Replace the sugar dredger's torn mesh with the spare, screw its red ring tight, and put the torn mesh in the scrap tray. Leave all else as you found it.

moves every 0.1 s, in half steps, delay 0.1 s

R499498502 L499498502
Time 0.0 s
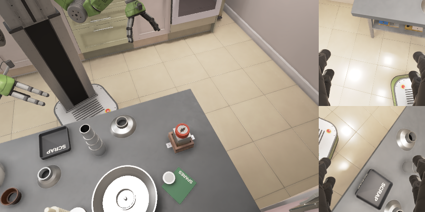C555 R371655373552583521578464449126t518426647i518574647m482574647r482426647e314626429 L475650465531586460414507449126t518574647i518426647m482426647r482574647e391637499

hold
Re502514497 Le500498500
hold
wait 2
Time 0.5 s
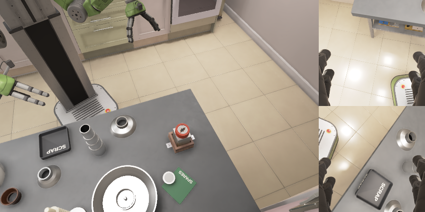C555 R371655373552583521578464449126t518426647i518574647m482574647r482426647e314628429 L475649465531586460414507449126t518574647i518426647m482426647r482574647e391637499

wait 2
B501504498
B503509496
B506516494
B508521492
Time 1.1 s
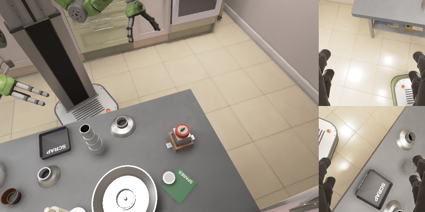C555 R371655373552583521578464448126t518426647i518574647m482574647r482426647e316628429 L475649464531586460414508450126t518574647i518426647m482426647r482574647e393637499

R505500503 B510528489
B512533486
B515538484
B517543482
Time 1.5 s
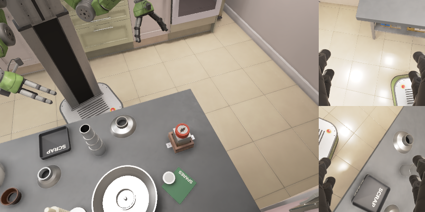C555 R379655376553583520576464446126t518426647i518574647m482574647r482426647e325628434 L486649464530586459413508452126t518574647i518426647m482426647r482574647e404637501

B518548480
L502502501 B519552478
B521555476
B523559475
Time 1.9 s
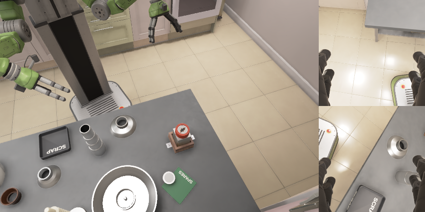C555 R392655380554583517573464442126t518426647i518574647m482574647r482426647e341628441 L504649462527586458410508457126t518574647i518426647m482426647r482574647e424637504

B524562474
B525565473
B526567472
B527569471
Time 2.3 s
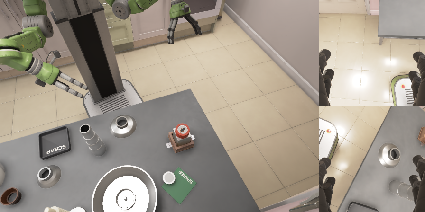C555 R410655385555583512569464437126t518426647i518574647m482574647r482426647e364628449 L528650458524586456407507464126t518574647i518426647m482426647r482574647e451637505

B527569471
B527569471
B527570471
B527569471
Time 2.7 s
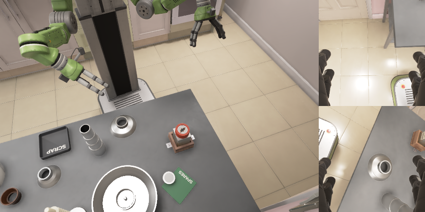C555 R431655388555583508563464431126t518426647i518574647m482574647r482426647e390628456 L555650451520586454404507472126t518574647i518426647m482426647r482574647e482637505

B527568471
B526566472
B525565473
B524562474
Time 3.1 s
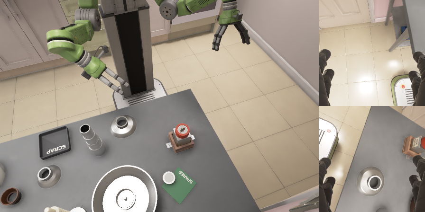C555 R452655390556583503557464426126t518426647i518574647m482574647r482426647e417628460 L580650442516586452402507480126t518574647i518426647m482426647r482574647e512637502

B523559475
B521555477
B519551479
B518548480
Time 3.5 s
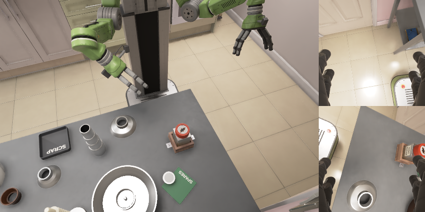C555 R471655389556583499552464422126t518426647i518574647m482574647r482426647e440628463 L602650433513587451401507487126t518574647i518426647m482426647r482574647e538637497

B516543482
B514538484
B512532487
B510526489
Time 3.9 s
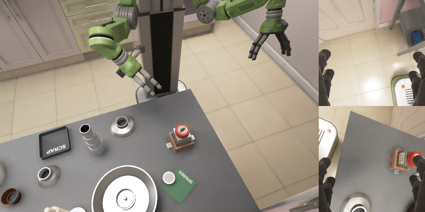C555 R484655389556583496548464420126t518426647i518574647m482574647r482426647e457628463 L618650425510587451401507492126t518574647i518426647m482426647r482574647e557637492

B508520491
B506515494
B503509497
hold
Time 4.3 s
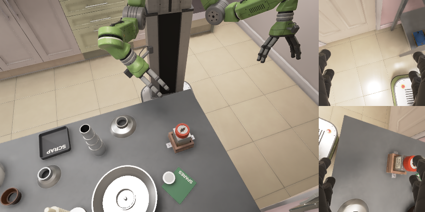C555 R490655388556583495545464418126t518426647i518574647m482574647r482426647e466628463 L625650421509587451400507495126t518574647i518426647m482426647r482574647e566637490

hold
hold
hold
hold
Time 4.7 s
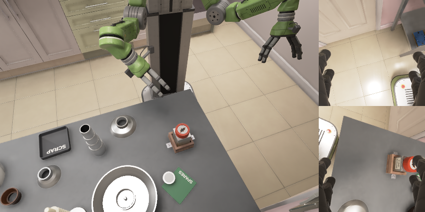C555 R491655388556583495545464418126t518426647i518574647m482574647r482426647e467628463 L625650421509586451400507495126t518574647i518426647m482426647r482574647e567637489

hold
hold
hold
hold
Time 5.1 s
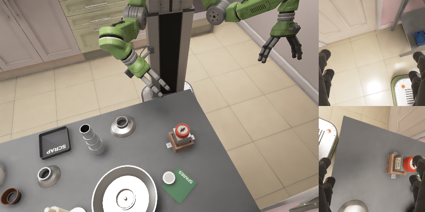C555 R491655388556583495545464418126t518426647i518574647m482574647r482426647e467628463 L626650420509587451400507495126t518574647i518426647m482426647r482574647e567637489

R492494493502508501500t500501500i500499500m500499500r500501500 L488498493500510496500t500499500i500501500m500501500r500499500
R487486483503520502500t500507500i500494500m500494500r500506500 L478500483501524489500t500493500i500507500m500507500r500493500
R476474466507542504500t500512500i500488500m500488500r500512500 L459502463504546481500t500488500i500512500m500512500r500488500
R468466452511560504500t500511500i500489500m500489500r500511500 L445504448504568472500t500489500i500511500m500511500r500489500
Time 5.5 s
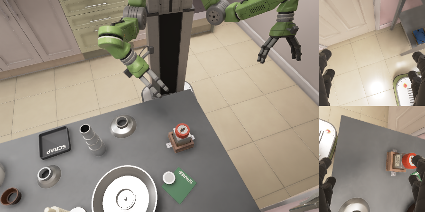C555 R490654386555583492540466415126t518429647i518571647m482571647r482429647e467627462 L623650419508586450401511503126t518571647i518429647m482429647r482571647e567637489

R466462443514574503500t500508499i500490499m500490499r500510499 L435504440505584466500t500491500i500511500m500511500r500489500
R464460442512582502500t500506500i500489500m500489500r500511500 L434504439505590464500t500494500i500511500m500511500r500489500
R465462445510586499500t500505500i500489500m500489500r500511500 L435504440504592461500t500496500i500511500m500511500r500489500
R467462449507588495500t500506500i500488500m500488500r500512500 L438506444502592460500t500495500i500511500m500511500r500489500
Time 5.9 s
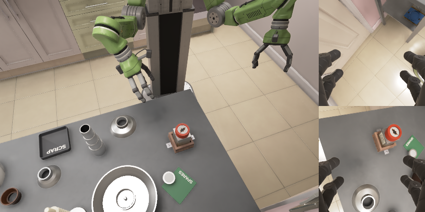C555 R483647374545586476495475403098t518442647i518556647m482556647r482444647e466624459 L611651407501588452421530554098t518558647i518444647m482444647r482556647e569639486

R468464452504588493500t500507500i500489500m500489500r500511500 L440504447501594462500t500493500i500511500m500511500r500489500
R468464452503586490500t500508500i500496500m500496500r500504500 L441502450501594462500t500492500i500504500m500504500r500496500
R467464449499586486500t500508500i500495500m500495500r500505500 L443502451501594462500t500491500i500505500m500505500r500496500
R467462449496586484500t500509500i500496500m500496500r500504500 L444504452501592462500t500491500r500497500
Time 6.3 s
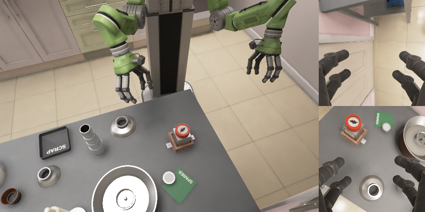C555 R475640363528586458439482423078t518450647i518544647m482544647r482456647e466622457 L598652395495589455482543588079t518550647i518456647m482456647r482544647e571640479

R465462445492584482500t500501500i500494500m500494500r500506500 L446502453500594463500t500499499i500508499m500508499r500492499
R463460444489582480500t500512499i500477496m500477496r500523496 L446502453499594462500t500488499i500525496m500525496r500475496
R463460444486572480500t500503500i500499500m500499500r500501500 L447500456498594464500t500499500i500501500m500501500r500498500
R465462448485560482500 L446500458499594465500t500499500i500493501m500493501r500507501
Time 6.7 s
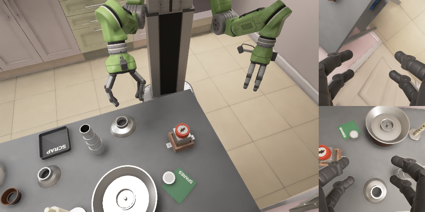C555 R467632351509582443404491472060t518458647i518535646m482535646r482465646e467620453 L587653385491591461552538577060t518542646i518466646m482466646r482534646e572640470

R473472462489540487500i500511501m500511501r500489501 L446498458498594467500
R485482478493524492500 L444498457498596467500
R493492492 L445498459498596467500
Re500530479 L445496459499596469500e492492470
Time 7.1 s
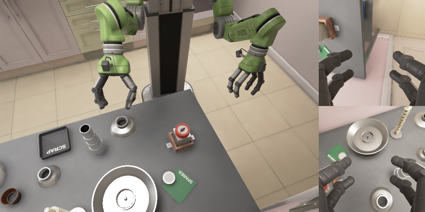C555 R461626342497577437400500504063t518460647i518539647m482539647r482461647e467618448 L575653376489594467595519524065t518541646i518460647m482460647r482540647e571638459

R500498504499500502500 L445494459498596471500
L442492460500596472500
L440490459500598472500
L439490461499598474500e474468448
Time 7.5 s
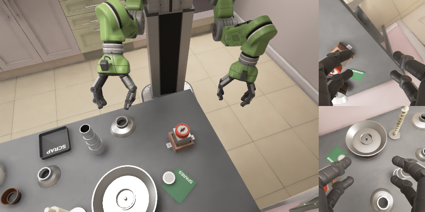C555 R461625342496577436400500505064t518460647i518540646m482540646r482460646e467621445 L564653367489596474590499457065t518541646i518460647m482460647r482541647e567634449

L439488461499598477500e471462449
L437484462499598477500e467458449
R501500503 L433484464501598478500e466456446
L431478463502598480500e464450447
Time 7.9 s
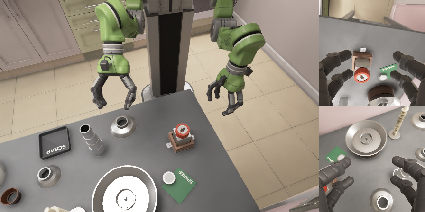C555 R461626342496577436400500505064t518460647i518540646m482540646r482460646e467621446 L551651359491598482539487409065t518541646i518460647m482460647r482541647e561626438

L429472467503598483500e462444446
L426466469504600484500e456438447
L421458473506600485500
L419450477507596488500
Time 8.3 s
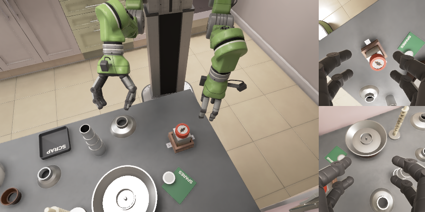C555 R461626342496577436400500505064t518460647i518540646m482540646r482460646e467621446 L536646351495599491469490405065t518541646i518460647m482460647r482541647e553614427

L424444484506586490500
L434446490506572494500
L454458497505550496500
L474472501503530499500
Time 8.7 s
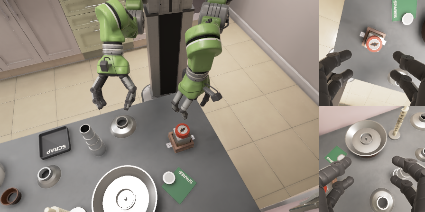C555 R461626342496577436400500505064t518460647i518540646m482540646r482460646e467621446 L520636347499600499419499441065t518541646i518460647m482460647r482541647e542599418

L491486504500514500500
hold
hold
hold
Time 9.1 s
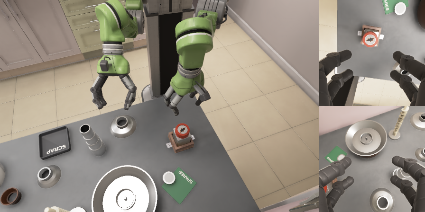C555 R461626342496577436400500505064t518460647i518540646m482540646r482460646e467621446 L516632347500600500412500453065t518541646i518460647m482460647r482541647e540594417

hold
hold
L503496506
R501496505
hold
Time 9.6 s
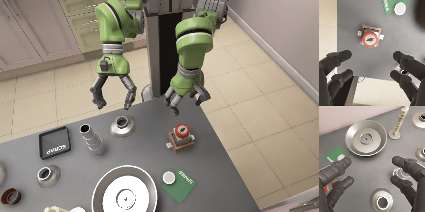C555 R461626342496577436400500505064t518460647i518540646m482540646r482460646e467621446 L516632347500600500412500453065t518541646i518460647m482460647r482541647e540595417

L503498506
hold
hold
R502502504 L502502504
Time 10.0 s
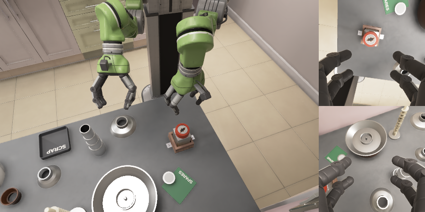C555 R461625342496577436400500505064t518460647i518540646m482540646r482460646e467621446 L516632347500600500412500453065t518541646i518460647m482460647r482541647e540595417

R502512504e500518496 L502510504e499510497
R503526502e501532494 L502524504e499526497
R502538501e500544496 L502542504e499542497
R502550501e500550500 L501550503e501550498
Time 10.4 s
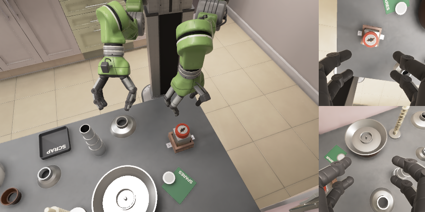C555 R461628342496577436400500505064t518460647i518540646m482540646r482460646e467624446 L516635348500600500412500453065t518541646i518460647m482460647r482541647e540598417

R501558503e501556503 L501560503e500556500
R502556504e499554502 L502556504e500554500
R502546504e501548498 L501546505e501546498
R502542504e499544497 L501540505e501542498
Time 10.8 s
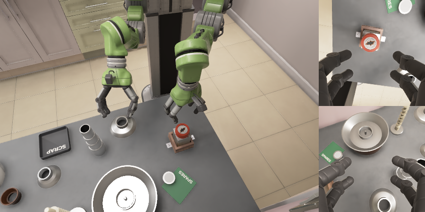C555 R461640342496577436400500505064t518460647i518540646m482540646r482460646e467635446 L516647347500600500412500453065t518541646i518460647m482460647r482541647e540609417

R501538503e499542497 L501538505e499540497
R501540503e499542497 L502540504e499542497
R501542503e499544497 L502542504e499542497
R501538503e499542497 L502538504e501540498
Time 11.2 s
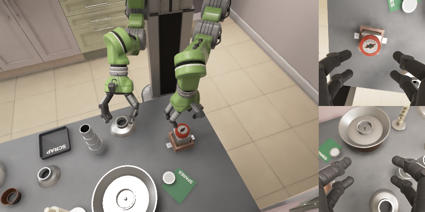C555 R461649342496577436400500505064t518460647i518540646m482540646r482460646e467644446 L516655347500600500412500453065t518541646i518460647m482460647r482541647e540618417

R501526503e500536493 L502526504e500530496
Le499516495
hold
hold
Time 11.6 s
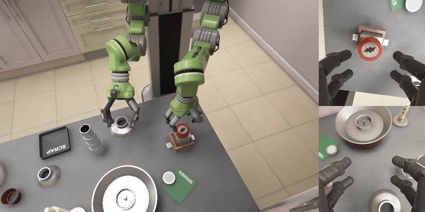C555 R461655342497577436400500505064t518460647i518540646m482540646r482460646e467651445 L516662347500600500412500453065t518541646i518460647m482460647r482541647e540624417

hold
hold
L503514502500498500500
L505530503
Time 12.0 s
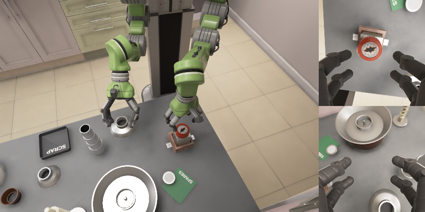C555 R461655342496577436400500505064t518460647i518540646m482540646r482460646e467651445 L516661348500600500412500453065t518541646i518460647m482460647r482541647e540624417

L508548502500496500500
L508558502500496500500
L508560502500494500500
L506552501
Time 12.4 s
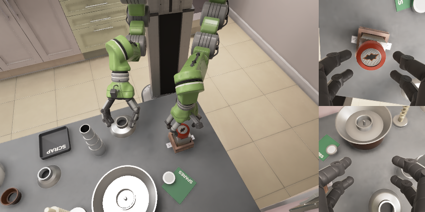C555 R461655342496577436400500505064t518460647i518540646m482540646r482460646e467651445 L517672347500600501413501450065t518541646i518460647m482460647r482541647e540630417

L506536501
L505522503499498502500
hold
L502502504
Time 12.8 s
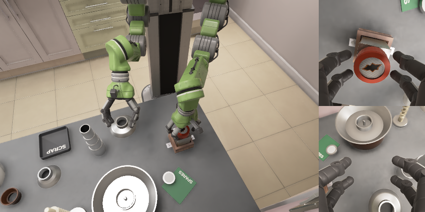C555 R461655342496577436400500505064t518460647i518540646m482540646r482460646e467651445 L518679347500600500414500449065t518541646i518460647m482460647r482541647e541634418

hold
hold
Lt500494500i500506500m500506500r500494500
Lt500489500i500511500m500511500r500489500
R503498502 Lt500488500i500512500m500512500r500488500
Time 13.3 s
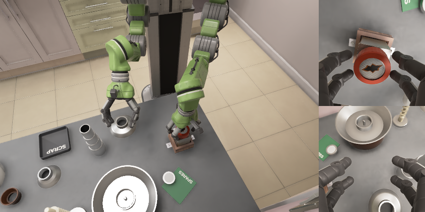C555 R461655342496577436400500505064t518460647i518540646m482540646r482460646e467651445 L518679347500600500414500449059t518537646i518462647m482462647r482538647e542634418

Lt500488500i500512500m500512500r500488500
Lt500496499i500506498m500506498r500494498
Lt500485495i500523492m500523492r500477492
Lt500472489i500540482m500540482r500461482
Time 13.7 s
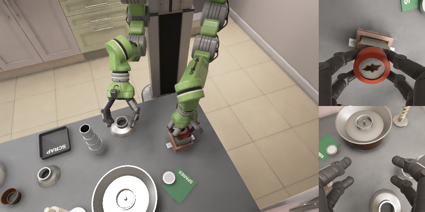C555 R461655342496577436400500505064t518460647i518540646m482540646r482460646e467651445 L518679347500600500414500449044t518530647i518470647m482470647r482530647e541634418

Lt500467486i500545477m500546477r500454477
L501496503498488499500m500545477
L501496503500468500500
L501496505500440500500
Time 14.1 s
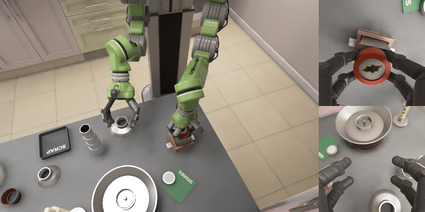C555 R461655342496577436400500505064t518460647i518540646m482540646r482460646e467651445 L518679347500600500417500444039t519527646i518472646m482472646r482529646e541634419

L502496504500414500500t499470487
L502496504500396500500
L502496504500392500500
L502496504501392498500
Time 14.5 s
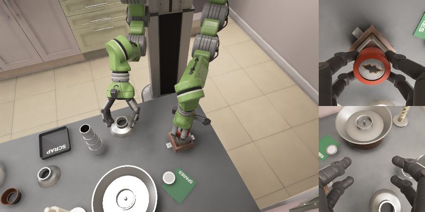C555 R461655342496577436400500505064t518460647i518540646m482540646r482460646e467651445 L518679347500600500466500406039t520527646i518472646m482472646r482529646e542633419

L501498503501390498500
L501498503500390500500
L502498504500392500500
L502496504500392500500e501490498
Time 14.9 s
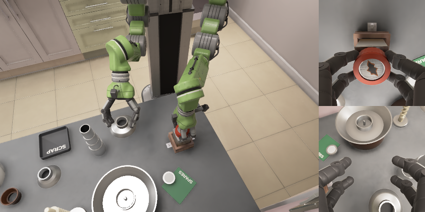C555 R461655342496577436400500505064t518460647i518540646m482540646r482460646e467651445 L518679347500600500541500409039t520527646i518472646m482472646r482529646e541631419

R501498503 L502496504500392500500
L501496503500392500500
L501496503502390501500
L502496504502390501500
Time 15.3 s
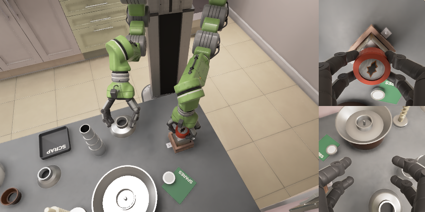C555 R461655342496577436400500505064t518460647i518540646m482540646r482460646e467651445 L518679347500600500589500454039t520527646i518472646m482472646r482529646e542629419

L502496504500390500500e503488499
L502496504500392500500
L501496503500392500500
L502496504500392500500
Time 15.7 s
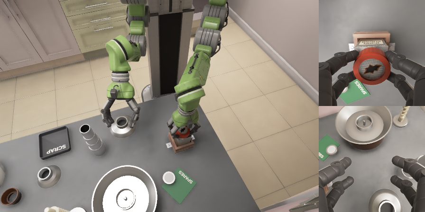C555 R461655342496577436400500505064t518460647i518540646m482540646r482460646e467651445 L518679347499600500592500539039t520527646i518472646m482472646r482529646e542626420

L502496504500390500500
L501496503500392500500e501484498
L501496503500392500500
L502498504500392500500e503492499
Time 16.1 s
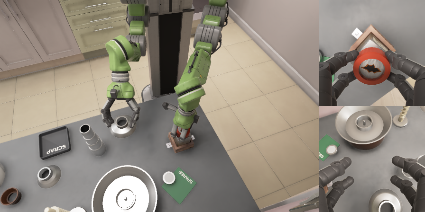C555 R461655342496577436400500505064t518460647i518540646m482540646r482460646e467651445 L518679347500600500539500592039t520527646i518472646m482472646r482529646e542623420

L502498504500392500500e501496498
L502498504500390500500e499502497
L501496503500390500500e499498497
L501496503500392500500i501544478m501545477r501455477e501500498
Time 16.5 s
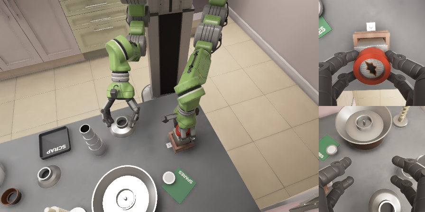C555 R461655342496577436400500505064t518460647i518540646m482540646r482460646e467651445 L518679347500600500463500593039t520527646i518472646m482472646r482529646e542622421

L501496503500392500500i501544478m501545477r501455477e501498498
L501496505500392500500i501544478m501545477r501455477e503500499
L502496504500392500500i501544478m501545477r501455477e501496498
L502498504500402500500i501544478m501545477r501455477
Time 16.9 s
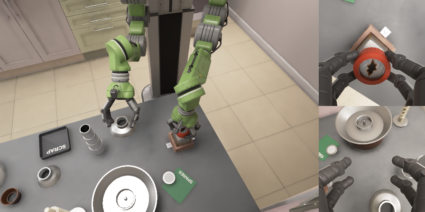C555 R461655342496577436400500505064t518460647i518540646m482540646r482460646e467651445 L518679347500600500409500541039t520527646i518472646m482472646r482529646e542622421

L501498503500422500500i502544478m501545477r502455477
L502496504500450500500i502544478m502545477r502455477e499498497
Re500498500 L502496504500478500500t498470487i502544478m502545477r502455477
L501498503500494500500i502544478m502545477r502455477
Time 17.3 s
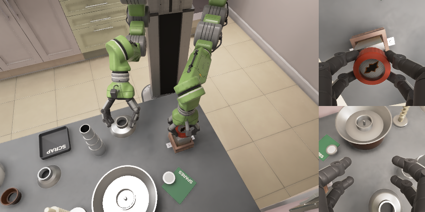C555 R461655342496577436400500505064t518460647i518540646m482540646r482460646e467651445 L518679347500600500400500494039t520527646i518472646m482472646r482529646e542620421

Li502544478m502545477r502455478
L501498505i502543478m502545478r502455478
L502496504i502543478m502545477r502455477
Li502543478m502545477r502455477
